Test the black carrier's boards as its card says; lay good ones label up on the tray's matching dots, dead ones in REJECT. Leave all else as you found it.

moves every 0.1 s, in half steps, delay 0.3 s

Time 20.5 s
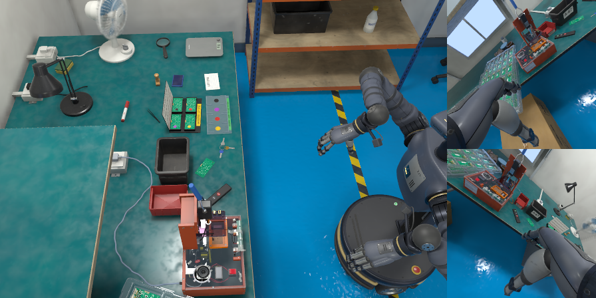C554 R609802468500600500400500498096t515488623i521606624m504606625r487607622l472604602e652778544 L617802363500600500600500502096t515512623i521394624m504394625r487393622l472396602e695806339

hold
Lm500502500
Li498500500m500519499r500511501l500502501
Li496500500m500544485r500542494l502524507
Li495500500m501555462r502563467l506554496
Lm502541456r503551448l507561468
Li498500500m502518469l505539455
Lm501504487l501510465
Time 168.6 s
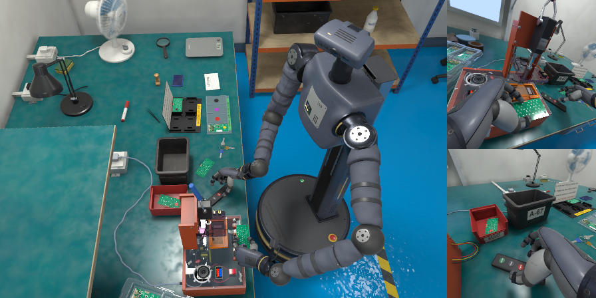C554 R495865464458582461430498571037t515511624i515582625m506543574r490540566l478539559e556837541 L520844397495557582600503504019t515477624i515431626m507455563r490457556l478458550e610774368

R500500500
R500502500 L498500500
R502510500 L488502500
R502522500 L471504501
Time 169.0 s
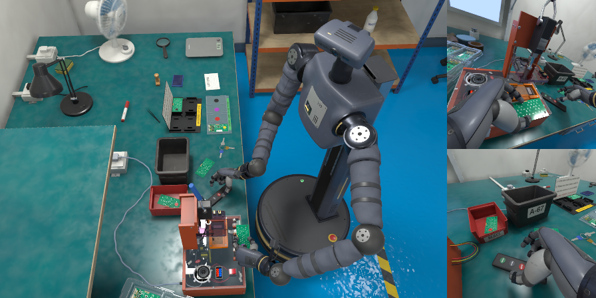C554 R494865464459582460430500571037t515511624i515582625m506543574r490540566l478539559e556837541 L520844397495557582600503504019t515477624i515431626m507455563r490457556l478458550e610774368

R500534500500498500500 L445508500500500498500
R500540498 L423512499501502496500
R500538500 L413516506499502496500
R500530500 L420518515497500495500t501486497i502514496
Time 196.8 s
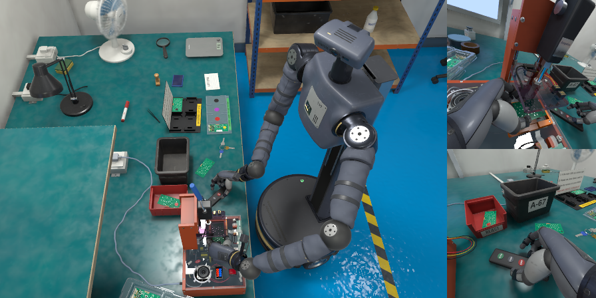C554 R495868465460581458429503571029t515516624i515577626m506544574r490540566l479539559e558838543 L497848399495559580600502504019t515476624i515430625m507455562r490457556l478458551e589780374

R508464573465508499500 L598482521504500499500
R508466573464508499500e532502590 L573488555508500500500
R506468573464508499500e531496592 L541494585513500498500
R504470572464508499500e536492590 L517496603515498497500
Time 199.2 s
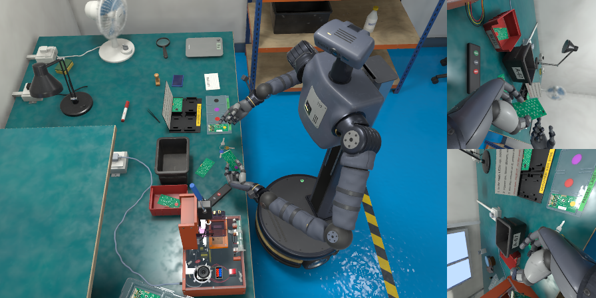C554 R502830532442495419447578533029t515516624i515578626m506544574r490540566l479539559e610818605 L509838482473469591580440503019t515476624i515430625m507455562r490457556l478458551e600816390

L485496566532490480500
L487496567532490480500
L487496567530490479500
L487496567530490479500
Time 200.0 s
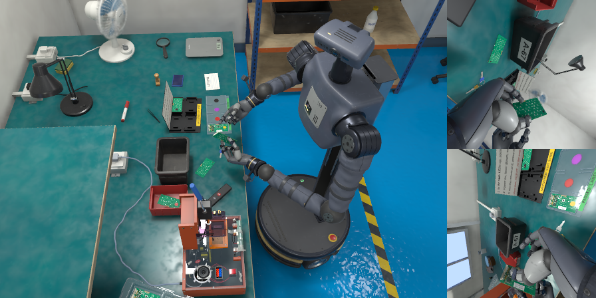C554 R502830532442495419447578533029t515516624i515577626m506544574r490540566l479539559e610819605 L503835509448444564560422480019t515476624i515430625m507455562r490457556l478458551e608839429

L495496527512496490500
L498498512
R500500498 L499500504502498498500
L500500500
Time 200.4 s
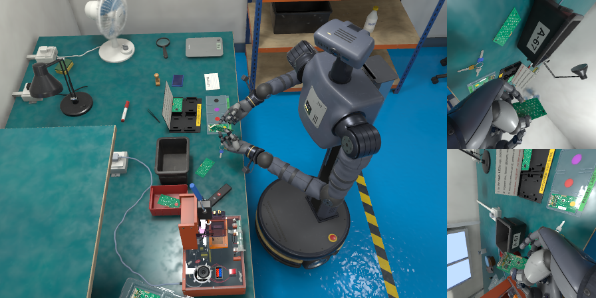C554 R502830532442495419447578533029t515516624i515578626m506544574r490540566l479539559e610819605 L500834519439441553553420471019t515476624i515430625m507455562r490457556l478458551e611842446

hold
R500500498
R500504490499500496500
R498506479500502492500
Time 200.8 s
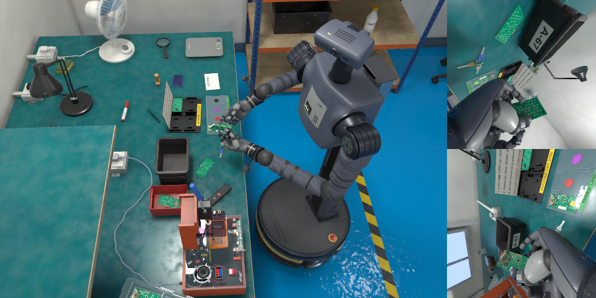C554 R502830532442495419447578533029t515516624i515577626m506544574r490540566l479539559e610819605 L500834519439440552553420471019t515476624i515430625m507455562r490457556l478458551e611842448

R495506473500502490500
R495508471500502490500
R499508475
R499506484
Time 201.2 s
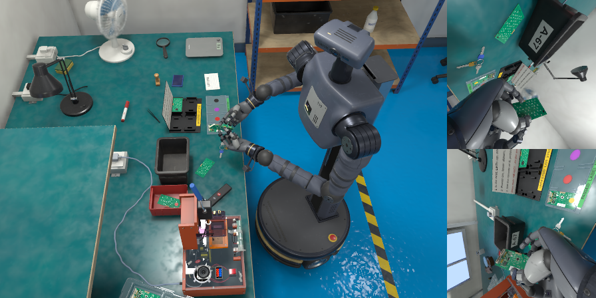C554 R501831528441497419451581533029t515516624i515578626m506544574r490540566l479539559e608822601 L500834519439440552553420471019t515476624i515430625m507455562r490457556l478458551e611842448

hold
R500500498500500498500 L500500500
hold
hold
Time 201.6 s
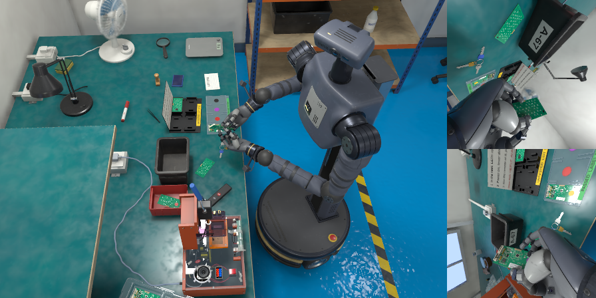C554 R501832525440499420453582533029t515516624i515578626m506544574r490540566l479539559e607825597 L500834519439440552553420471019t515476624i515430625m507455562r490457556l478458551e611842448

Rt500504500i500496500
Rt500512500i500488500
Ri500488500
Rt500503499i500497499
Rt500509498i501492498m500500498r500500498l500500499 Lt500488497i502512497
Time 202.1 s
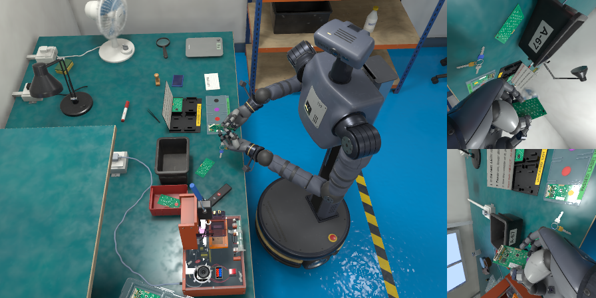C554 R501832525440499420454582533027t515518624i515576626m506544574r490540566l479539559e607826597 L500834519439440552553420471018t516476624i515430625m507455562r490457556l478458551e611842447

Rt500510497i501490497m500500497r500500497l500500498 Lt500485496i502515496
Rt500511498i501489498m500500497l501500497 Lt499491498i501510498
Rt499512497i501488497m500500497r500500497 Lt499488497i501512497
Rt499513497i501487497m500500497r500500497l501501498 Lt500485496i502515496
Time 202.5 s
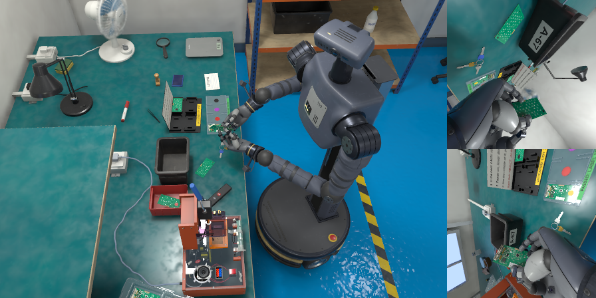C554 R501832525440499420454582533021t516522624i516571625m507544573r490540565l478539559e607826597 L500834519439440552553420471018t516476624i515430625m507455562r490457556l478458551e611842447

Rt499514497i501486497m500500497r500500497l500500498 Lt500483495i502517495
Rt499515497i502485496m500500497r500501498l500500498 Lt501480494i503520494
Rt499516497i502484496m500500497r500501498l500501498 Lt501478493i503522493
Rt499517496i502483495 Lt501477493m500500501
Rt499518495i502482495r500501499l500501499 Lt500486496i502514496m500501504r499501502l500501501
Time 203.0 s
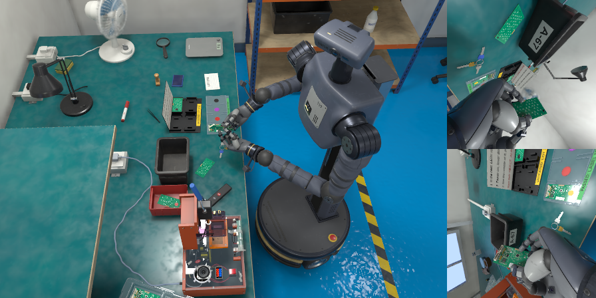C554 R501832525440499420454582533019t517523624i515570625m507544568r490540560l479540555e607826597 L500834519439440552553420470018t517476624i515430625m507455562r490457556l478458551e611842447

Rt499519495i503481495m500500499r499501499 Lt498499499i500502499m500501508r500502506l501501504
Rt499520494i503480494l500500499 Lt498506500i500495500m500499508r500504508l501502508
Rt499521494i503479493m500500499r500501499 Lt497507500i499494500m500501508r500502508l501502506
Ri502485494m500501499r500501499 L500504500t498504500l500501504
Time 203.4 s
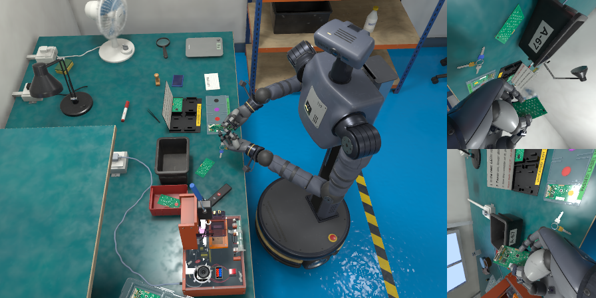C554 R501832525440499420454582533018t518524624i515570625m507544566r490541559l479541553e607826597 L500834519439440552553420470018t517476624i515430625m507456565r490457557l478458551e611842447

Rt500508498i502489497m500501499r500501499l500500499 L502506492t499500500
Rt500509497i501490497m500501499r500501499l500501499 L500508480t500499500l500500501
R500498502t498488505i498511505m500499510r500498509l501498507 L499510473
Rt499499502i499502502m500498509r500498507l501498507 L499506482i500501500
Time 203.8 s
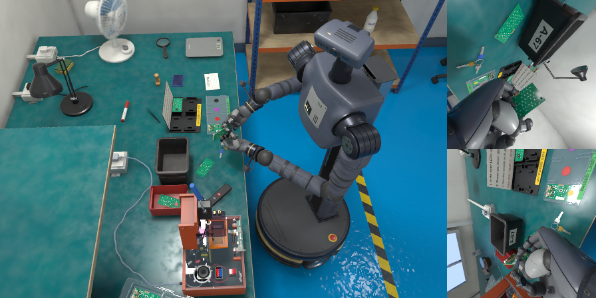C554 R501832525441499420454582533000t517542619i517553620m507544565r490542558l478541552e607826597 L500834519439440552553420470027t515483624i515424625m507457574r490460565l479461558e611842447

R500500502t498491503i498509503m499499508r500498507l501498506
Rr500500502l500500502
Ri499505501
Rt500497501r500500501
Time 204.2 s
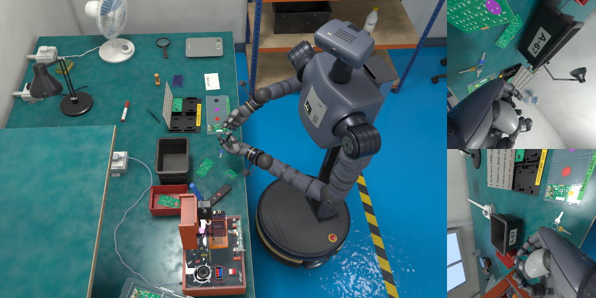C554 R501832525440500420454582533000t516537623i516557624m507543573r490541564l479539558e607826597 L500836515439440552553420470026t515482624i515424625m507457574r490460566l478461559e610842442

Rt500498501i500502501
R501496506500500502500t500490500i499510500 L500504490
R504492521500498508500t500485500i499515500 L500508478
R504490531500498510500 L501514465495502505500
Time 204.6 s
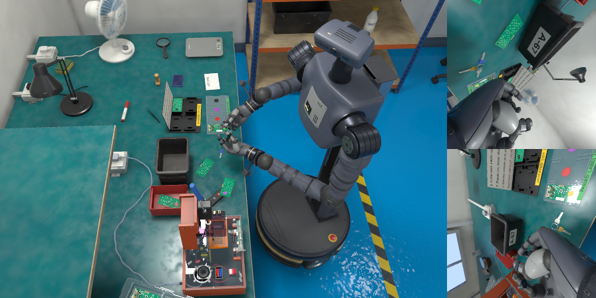C554 R501832525440499420454582533006t515531624i515562625m506544574r490540566l479539559e607825597 L500835515439440552553420471026t515482624i515425625m507457574r490460566l478461559e610842442

R504492533500498510500i500507500 L500516455486508511500
R503494525500498508500 L497516453479512516500
L495512460474514519500
L498510469472514521500
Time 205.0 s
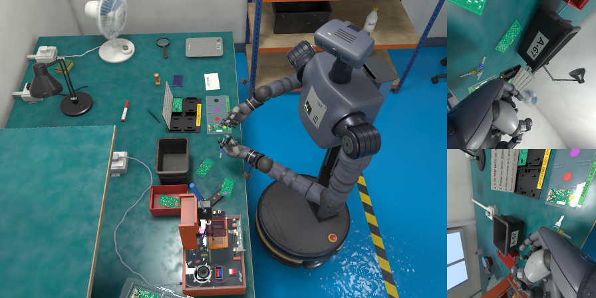C554 R501830530441496419450580533027t515518624i515576625m506543574r490540566l479539559e610820603 L500838510441440554554421472026t515482624i515425625m507457574r490460566l478461559e606839430

L499510473472514521500
L501508474472516521500
L499506473472516521500
L497506473471516523500
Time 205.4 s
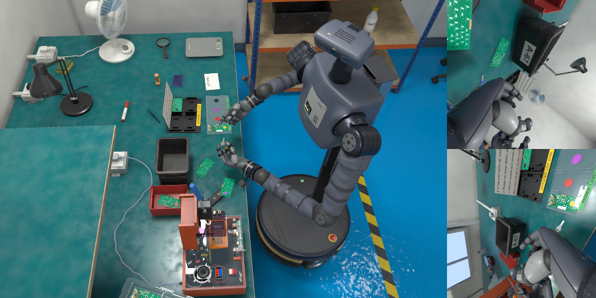C554 R502830532442495419447578533029t515516624i515577625m506543574r490540566l479539559e610819605 L500840503455445570563425481026t515482624i515425625m507457574r490460566l478461559e594830412

L499506475471516523500
L499506475472514521500
R500498500 L501506476472514521500
L501506476471516523500
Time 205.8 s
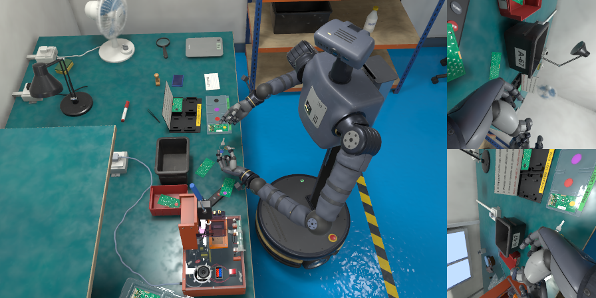C554 R502830532442495419447578533029t515516624i515577625m506543574r490540566l479539559e610819604 L501842498472455585573433489026t515482624i515425625m507457574r490460566l478461559e584819401

L499504475471516523500
L499504475472514521500
L499504475472514521500
L500504478472516521500
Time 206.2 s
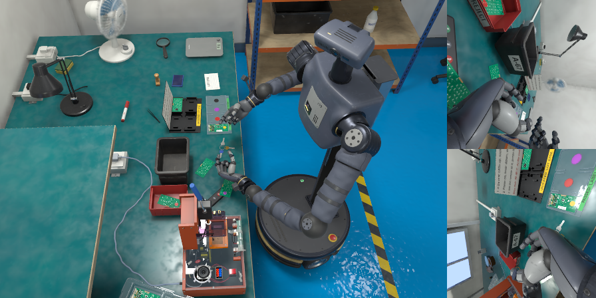C554 R502830532442495419447578533029t515516624i515577625m506543574r490540566l479539559e610819604 L501844493488471595582444493026t515482624i515425625m507457574r490460566l478461559e578810396

L500504478472516521500
L500504478472516521500
L500504478471514523500
L500504478473514523500
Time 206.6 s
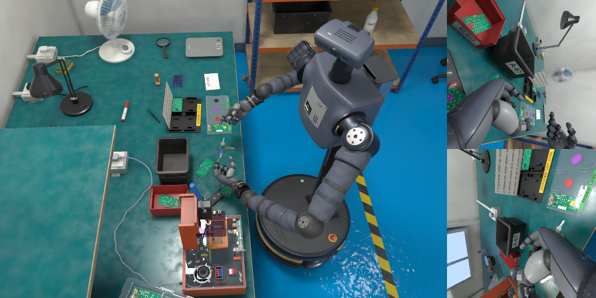C554 R502830532442495419447578533029t515516624i515577625m506543574r490540566l479539559e610819604 L502846488502491600590456494026t515482624i515425625m507457574r490460566l478461559e573801392

L502504480473516521500
L500502480472516521500
L500502480469514523500
L502504480472514521500
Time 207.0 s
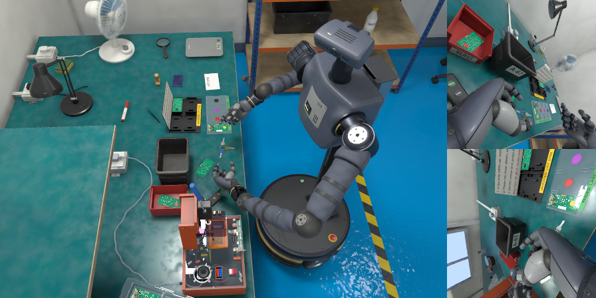C554 R502830532442495419447578533029t515516624i515577625m506543574r490540566l479539559e610819604 L502848483512513598595470492026t515482624i515425625m507457574r490460566l478461559e570793389

L504504480472516521500
L502504480472516521500
L502504480471514523500
L504508480472514521500
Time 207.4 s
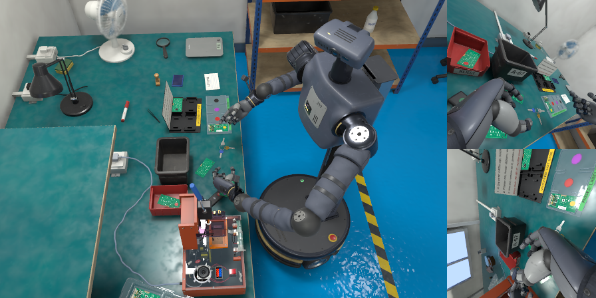C554 R502830532442495419447578533029t515516624i515577625m506543574r490540566l479539559e610819604 L503850478519536591598483486026t515482624i515425625m507457574r490460566l478461559e567785388

L504516480472514521500
L503532486479512516500
L503550493486508510500
L503556496493504505500
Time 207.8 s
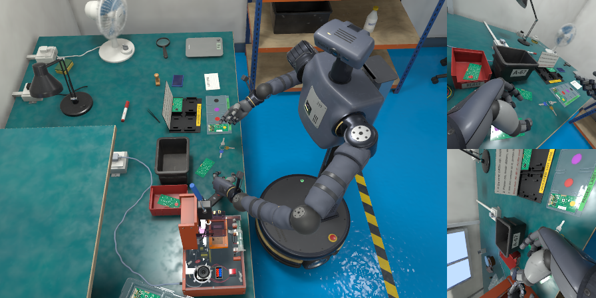C554 R502830532442495419447578533029t515516624i515577625m506543574r490540566l479539559e610819604 L503852473521557579597495478026t515482624i515425625m507457574r490460566l478461559e566779387

L500546498
L500528500
hold
L500502500
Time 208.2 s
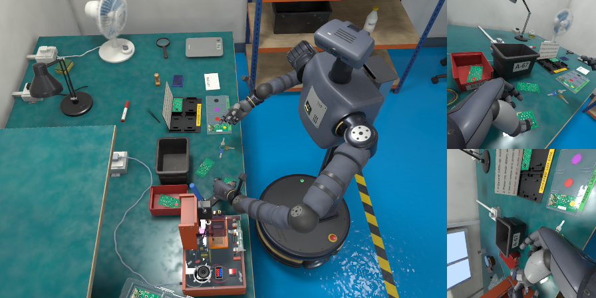C554 R502830532442495419447578533029t515516624i515577625m506543574r490540566l479539559e610819604 L504862472520566573596500473026t515482624i515425625m507457574r490460566l478461559e565785389

hold
hold
hold
hold
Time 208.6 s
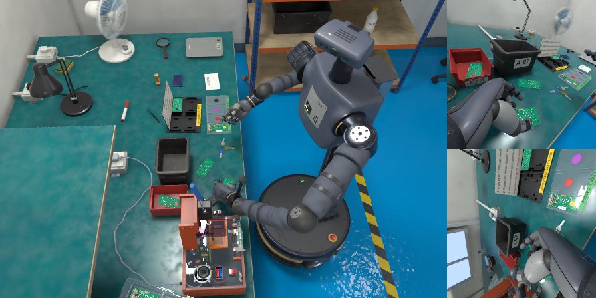C554 R502830532442495419447578533029t515516624i515577625m506543574r490540566l479539559e610819604 L504865472520566573596500474026t515482624i515425625m507457574r490460566l478461559e566786389

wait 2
L500508500498502502500
L500520500493502503500
L502530502489502502500
L502532502489502504500
L502526502491502502500
L502520500
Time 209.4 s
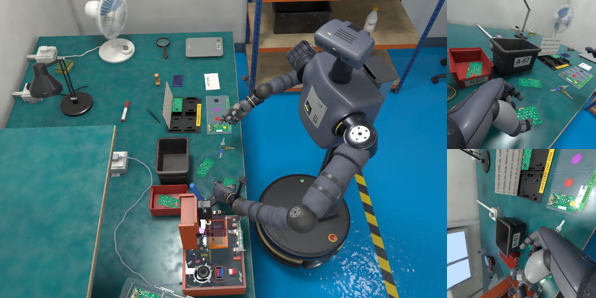C554 R502830532442495419447578533029t515516624i515577625m506543574r490540566l479539559e610819604 L504868471520568570596500473026t515482624i515425625m507457574r490460566l478461559e565787391

L500516500
L500514500500500502500
L500510500
L500508500
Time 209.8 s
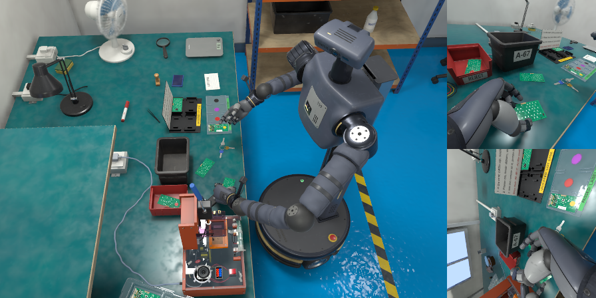C554 R502830532442495419447578533029t515516624i515577625m506543574r490540566l479539559e610819604 L504873472520572567596500472026t515482624i515425625m507457574r490460566l478461559e564790393

hold
Lt500499500
Lt500495500i501505500m500500499r500500499
Lt500490499i501509499m500500497r500500497l501500497
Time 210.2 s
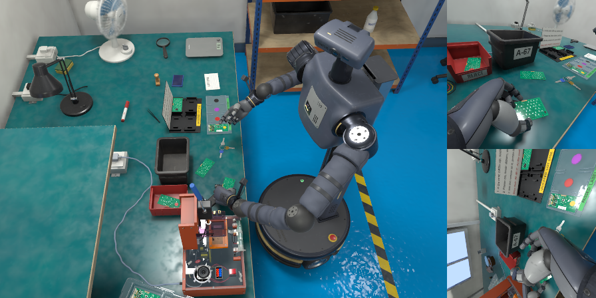C554 R502830532442495419447578533029t515516624i515577625m506543574r490540566l479539559e610819604 L504875472519572567596501472026t515482624i515424625m507457574r490460566l478461559e564791393

Lt500487498i501512498
Lt500493499i501507499m500500497r500500497
Lt499493499i500507499m500500497r500500497l500500498
Lt500492499i501508499m500500497r500499498
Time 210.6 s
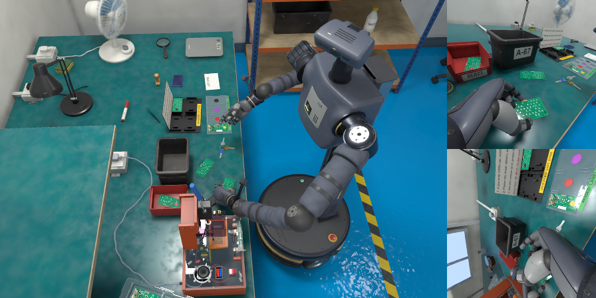C554 R502830532442495419447578533029t515516624i515577625m506543574r490540566l479539559e610819604 L504875472519572567596501472023t516480624i515427625m507457573r490460565l479461559e564791393

Lt500491498i501509498l500499498
Lt500489498i501510498m500499498r500499499
hold
L502498500t500487497i501512497r500499499
L502488502498500498500t500486497i501513497m500500499r500499499l500500499
L500474502t500485496i501515496m500500498r500499498
L500462502t500488497i501511497m500500497r500499498l500499498
